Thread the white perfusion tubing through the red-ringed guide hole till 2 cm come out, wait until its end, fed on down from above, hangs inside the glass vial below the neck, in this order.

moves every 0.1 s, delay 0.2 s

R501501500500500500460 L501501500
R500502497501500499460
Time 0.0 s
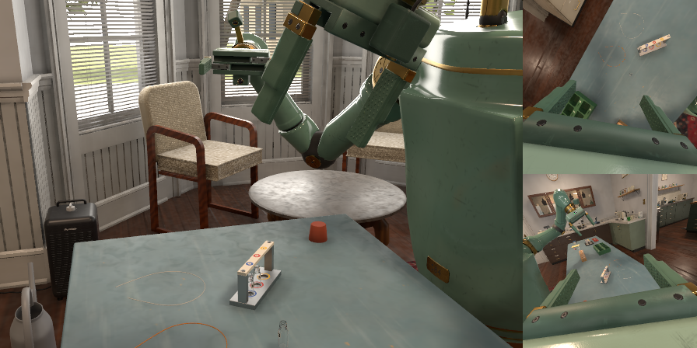C517 R486521490491507401400497509110e534576554 L509523364458590509576530557110e573516316

R499503493502501497460
R496504484505503493460 L500501500
R494507475508504488460
R493510469510505485479
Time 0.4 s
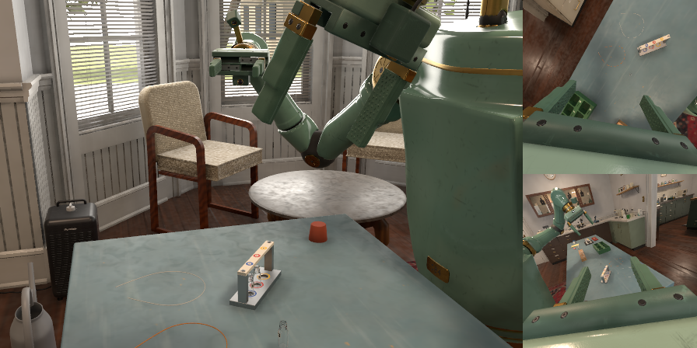C517 R485522488490509401401500510053e533575555 L509523364458590509576530557110e573516316

R492512468511507484500
R492513468511508485500
R492514469510508485500e477481495
R493515469510509486500e475483491
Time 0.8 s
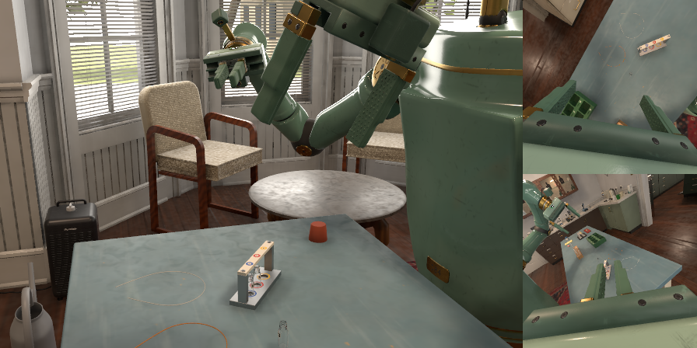C517 R482525475486527405404519520017e527569556 L509523364458590509576530557110e573516316

R493516470510510486500e475484488
R493517471510510486500
R493518471509511486500
R493520472509511487500
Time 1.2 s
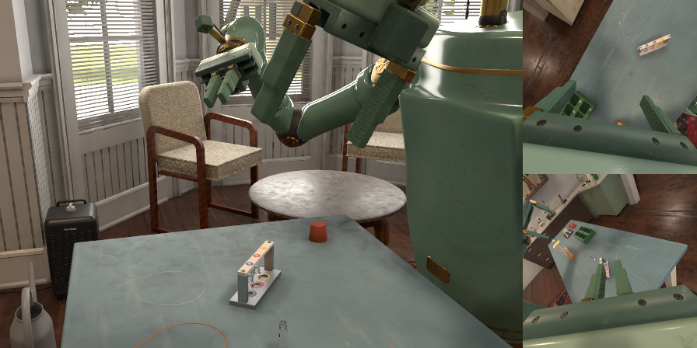C517 R478532462482544412413535535017e518562553 L509523364458590509576530557110e573516316

R493521473510512487500
R494521474510513487500
R494522475509513488500
R494523476509513489500
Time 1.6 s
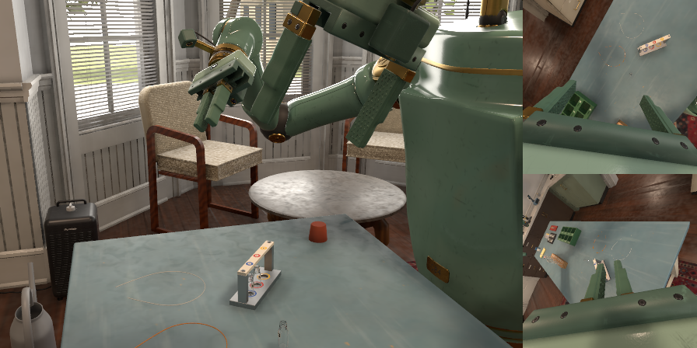C517 R475540450478559422428544554017e508557544 L509523364458590509576530557110e573516316

R495524477509513489500
R495524478509514489500
R496525480509515490500
R496525481509515491500
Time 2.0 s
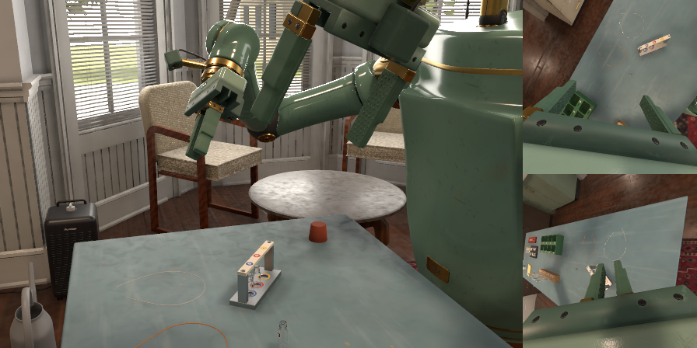C517 R473549440476572435448547571017e500554533 L509523364458590509576530557110e573516316

R496526483509515492500
R496526485509516492500e490484479
R497526486508516493500e490479482
R497526488508516494500e490479482
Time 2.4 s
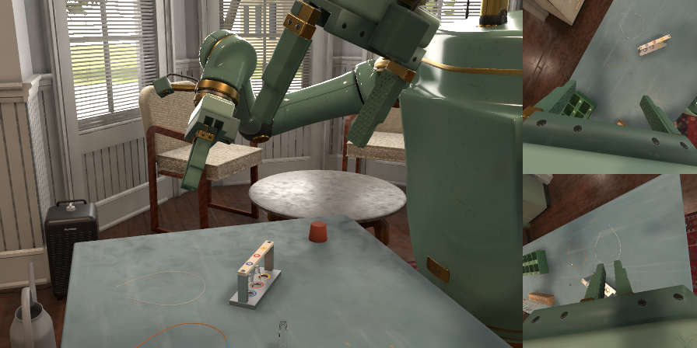C517 R470560431474583451472542586017e496552522 L509523364458590509576530557110e573516316

R498527490508516494500e492481480
R498525492508516495500e493482481
R499522494507514496500e495484482
R499517496505510497500e497488486
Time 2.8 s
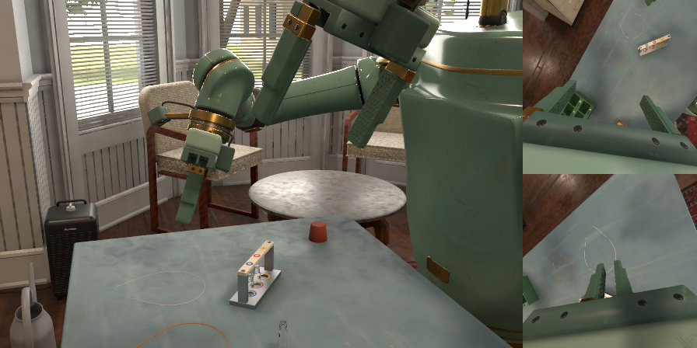C517 R469571426473591468497533595017e492544514 L509523364458590509576530557110e573516316

R499511498503507498500e498491491
R501506499502504499500e498494495
hold
R500501500
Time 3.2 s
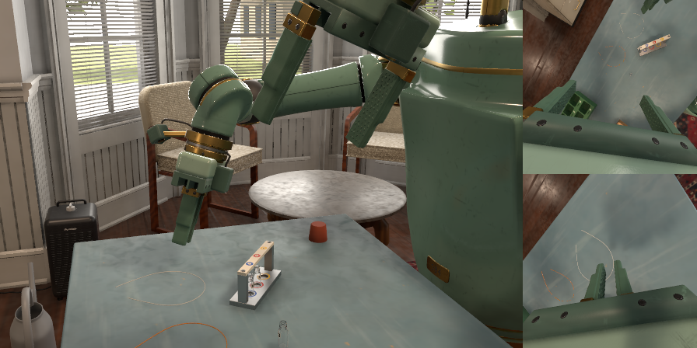C517 R468577425473594478512526596017e491540508 L509523364458590509576530557110e573516316

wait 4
R501501500
hold
hold
R501501500500500499500
R500503500502500497500
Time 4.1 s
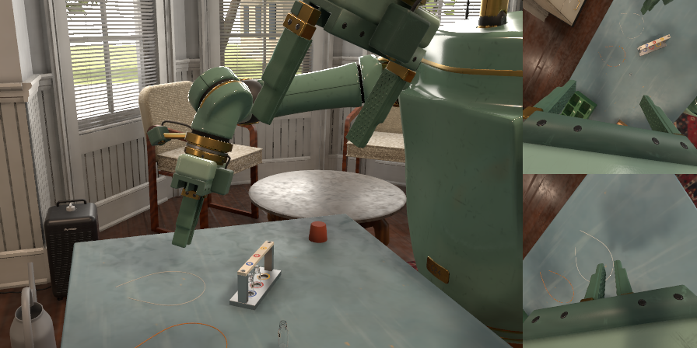C517 R468578425473594479513525596017e490540507 L509523364458590509576530557110e573516316

R499506499505499494500
R498508498508499490500
R498510498510499487500
R498511498511499486500
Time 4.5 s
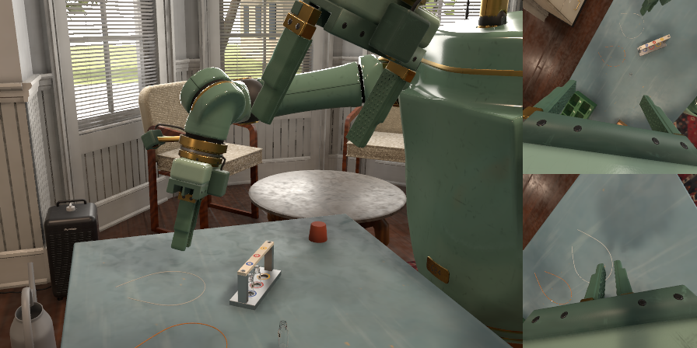C517 R468579424479596483513520597017e490539505 L509523364458590509576530557110e573516316

R498511499511499487500
R499511499507500492500
R500511500503500496500
R501510501
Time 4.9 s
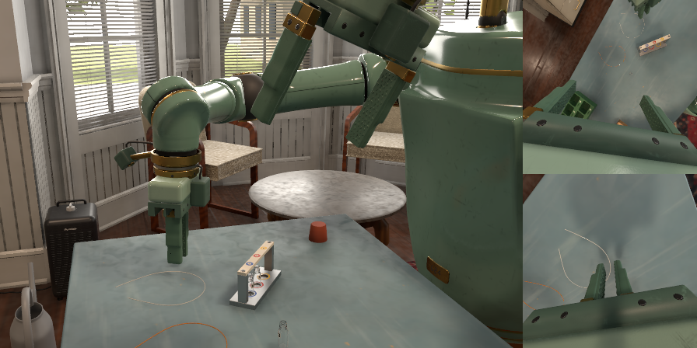C517 R467584423498600499514502599017e490535494 L509523364458590509576530557110e573516316

R500508500
R500506500
R500505500
hold
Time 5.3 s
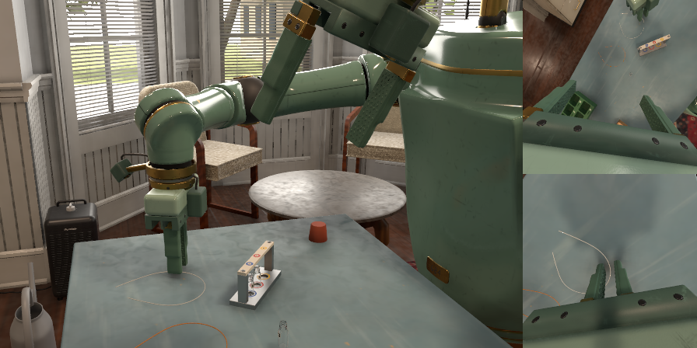C517 R467587423501600500514500599017e491536492 L509523364458590509576530557110e573516316

R501503500
R501502500
hold
hold
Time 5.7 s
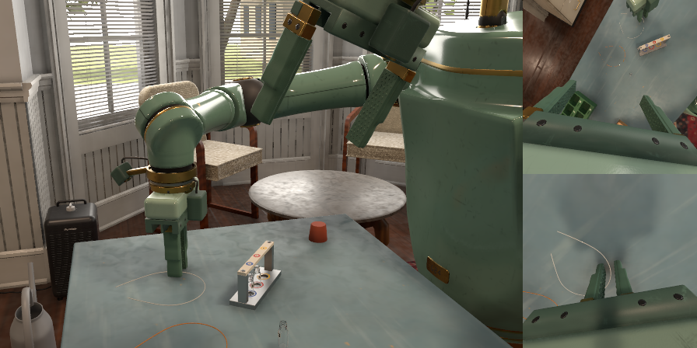C517 R467588423500600500514500599016e491537492 L509523364458590509576530557110e573516316

R500502500
R500503500
hold
hold
R500503500500500500490
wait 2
R501503501
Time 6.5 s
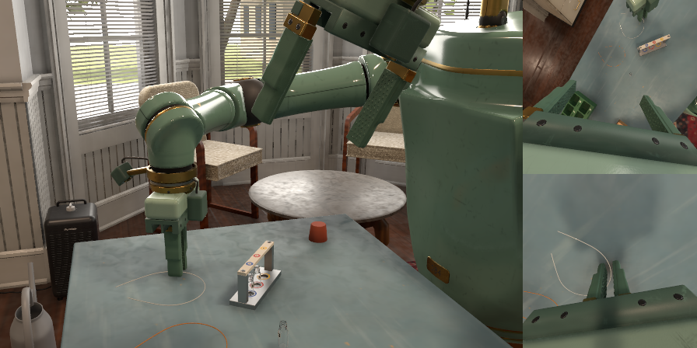C517 R467588423500600500514500599003e491537492 L509523364458590509576530557110e573516316

hold
R500503504500502500500
R499503507500506500500
R497503514501511500500
R495503520501516500500
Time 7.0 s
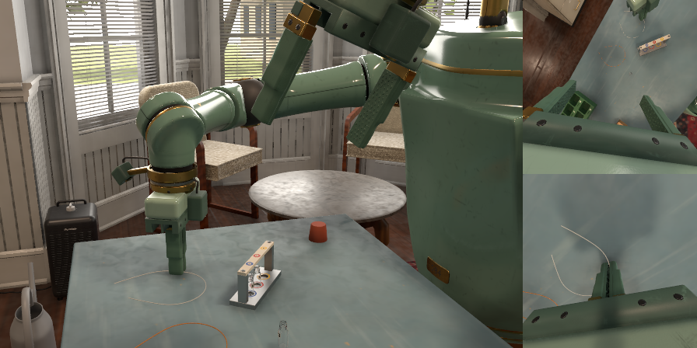C517 R467588424500600499516501599002e491537492 L509523364458590509576530557110e573516316

R493503523500518500500
R493503523500518499500
R494503522501518499500
R494503522501518500500
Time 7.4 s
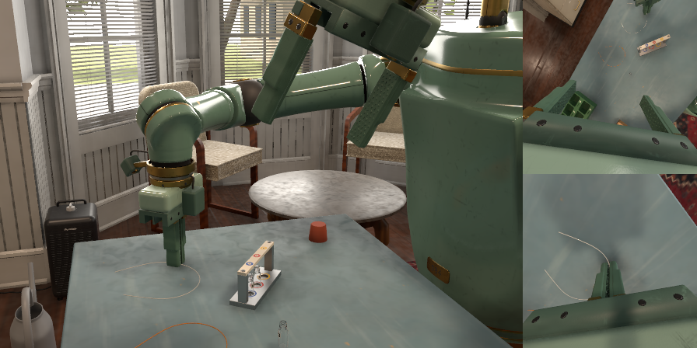C517 R465588431500600499538501593002e490539498 L509523364458590509576530557110e573516316

R493503523500519500500
R494503523501518500500
R494503523501518500500
R494503522501518500500
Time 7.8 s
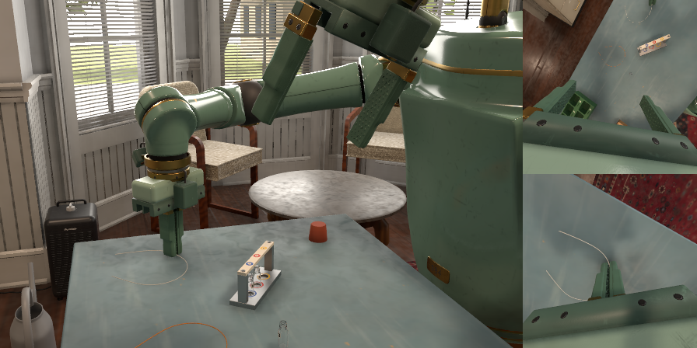C517 R462588440500600499561501579002e490540506 L509523364458590509576530557110e573516316

R493503522500518499500
R494503522500518499500
R495503520501516500500
R496503517501514500500
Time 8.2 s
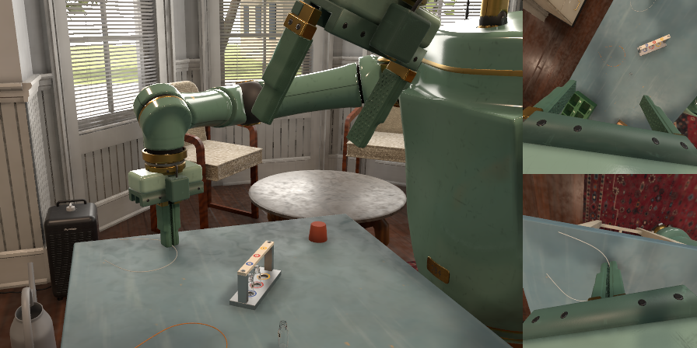C517 R460588448500600499579500561003e491541513 L509523364458590509576530557110e573516316

R496503513501510500500
R498503509501506500500
R499503505501503500500
hold
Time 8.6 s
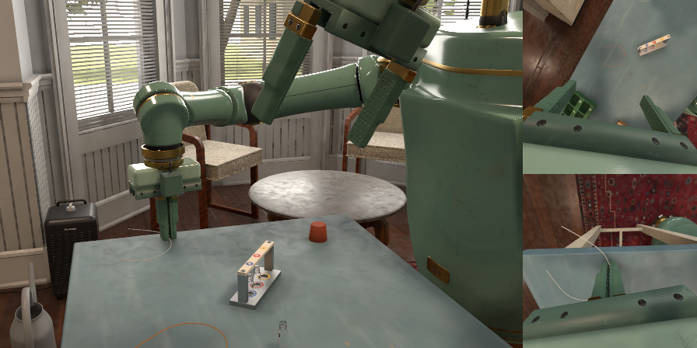C517 R458588454500600499589500546003e492542518 L509523364458590509576530557110e573516316

hold
R499503504
R498503506
R498503507
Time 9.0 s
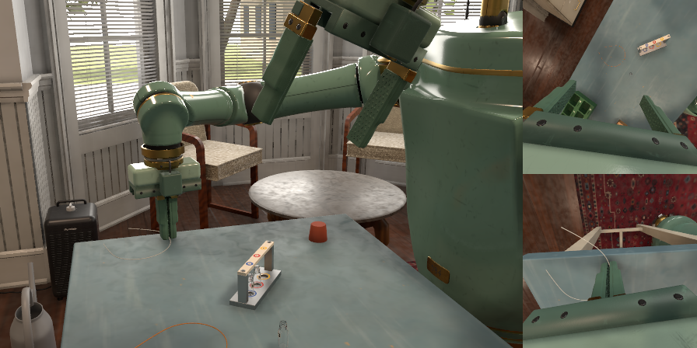C517 R458588455500600500590500544003e492542519 L509523364458590509576530557110e573516316

R498503507
hold
hold
hold
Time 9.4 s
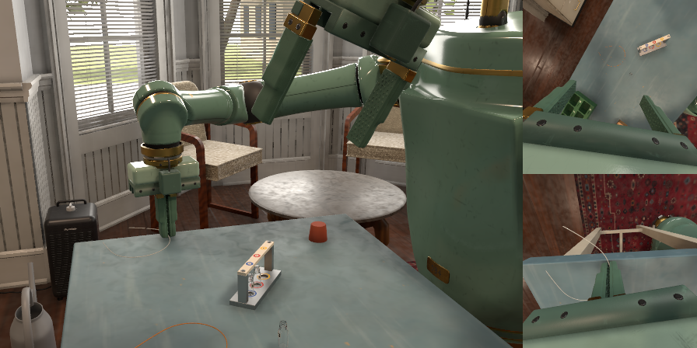C517 R457588457500600500590500544003e492542520 L509523364458590509576530557110e573516316

R500502502500500500510
R500501502
R499499501
R500497500501499500500
R499496500501496501500
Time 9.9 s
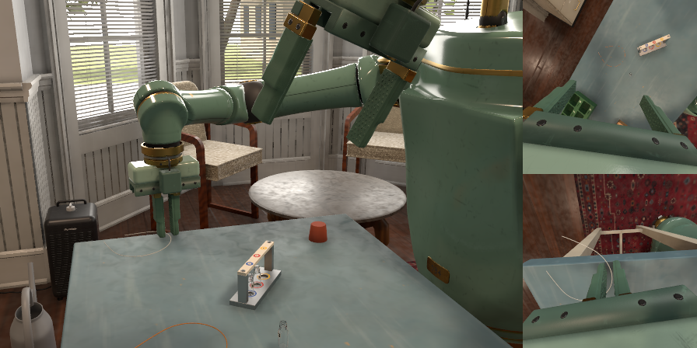C517 R457588458500600499590500544013e493542521 L509523364458590509576530557110e573516316

R497498501501492502500
R493499502502487504500
R491499503503483505500
R491498504503482505500
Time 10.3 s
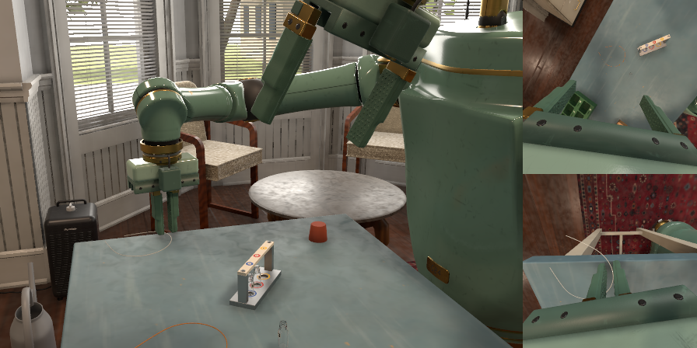C517 R456587458499600501587501549013e492540521 L509523364458590509576530557110e573516316

R490498504503482506500
R490499504503482506500
R490500504504482505500
R491500503504482505500
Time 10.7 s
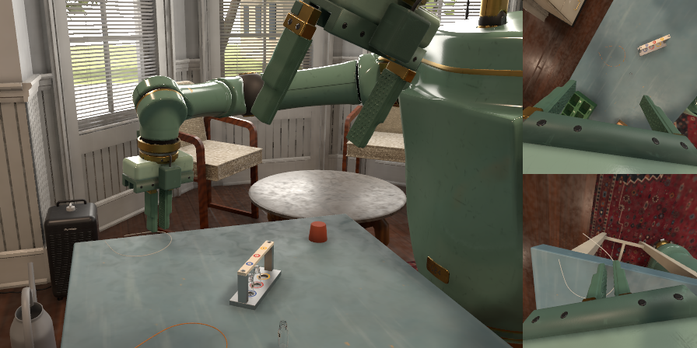C517 R452586460491599504571504570013e492537521 L509523364458590509576530557110e573516316

R491501503503481506500e501498503
R491501503503481506500e502500505
R490501503503482505500
R490501503503482505500
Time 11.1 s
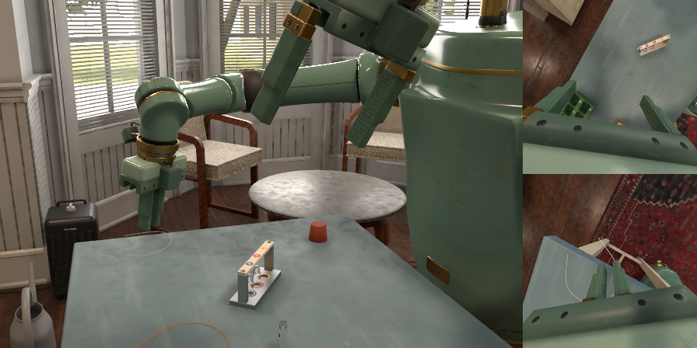C517 R448586461482598505549504587013e492536522 L509523364458590509576530557110e573516316

R490501503503482506500
R491501503503482506500
R491501503503482505500
R493501502502487504500
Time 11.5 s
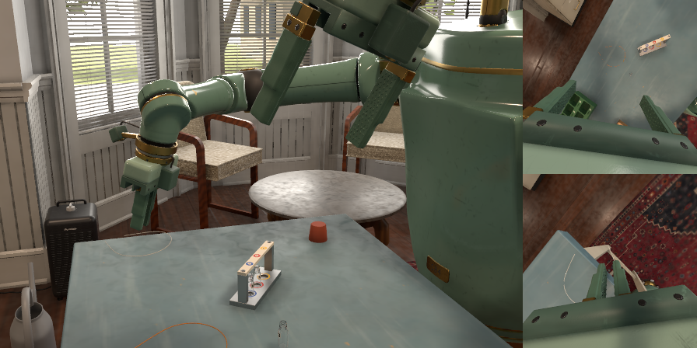C517 R443586462472596504524503597013e493536524 L509523364458590509576530557110e573516316

R496501501501492503500
R499501501501496501500
hold
hold
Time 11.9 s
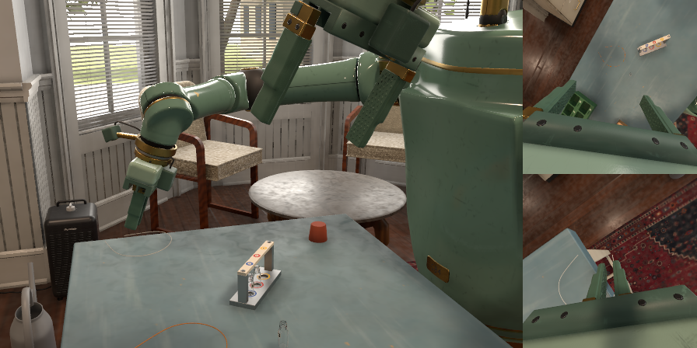C517 R440586463466594501504501600013e493536526 L509523364458590509576530557110e573516316

hold
R502501500500501500500
R504501501500503500500
R506501502500504500500
R507501503500505500500
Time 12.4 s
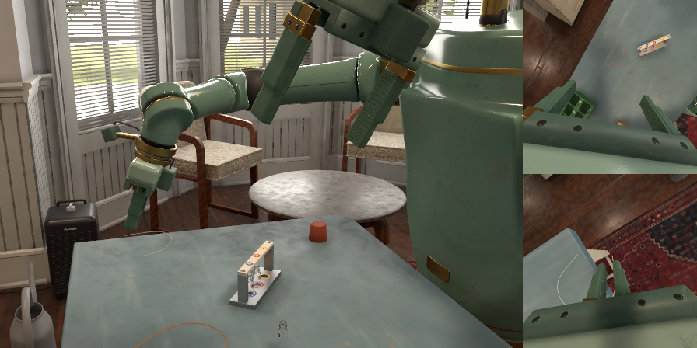C517 R441586463466594501503500600013e493535526 L509523364458590509576530557110e573516316

R507501502500504500500
R505502502500503500500
R503504501500502500500
R501507501
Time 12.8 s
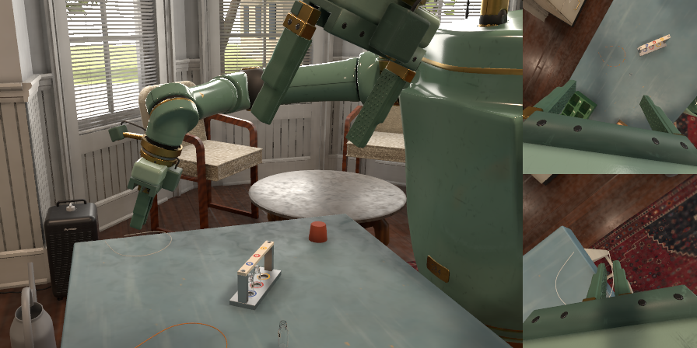C517 R443586464466594503510500600013e493535527 L509523364458590509576530557110e573516316

R501511500
R501513500
R500513500
R500512500
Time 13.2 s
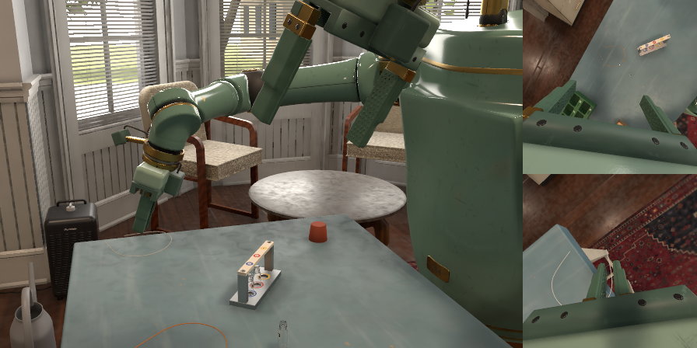C517 R444589464467594504512500599013e494537527 L509523364458590509576530557110e573516316

R501508500
hold
hold
hold
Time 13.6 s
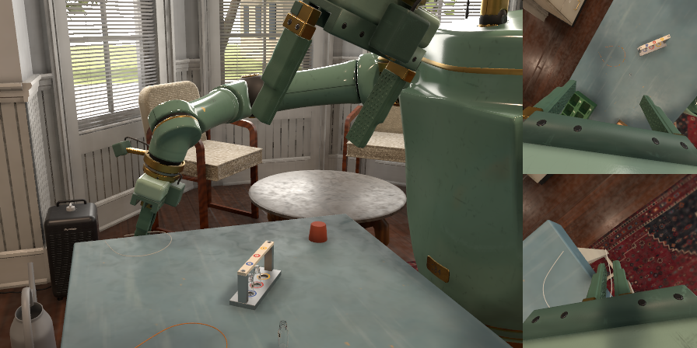C517 R444593464467594504511500599013e494539527 L509523364458590509576530557110e573516316

R500501500500500500487
hold
hold
hold
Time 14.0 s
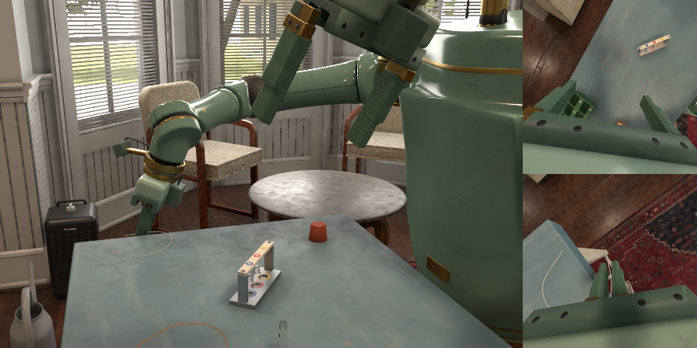C517 R444594464467594504511500599000e494539527 L509523364458590509576530557110e573516316

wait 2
R501497500
R501491500
R503480498500500499500
R505467495499501496500
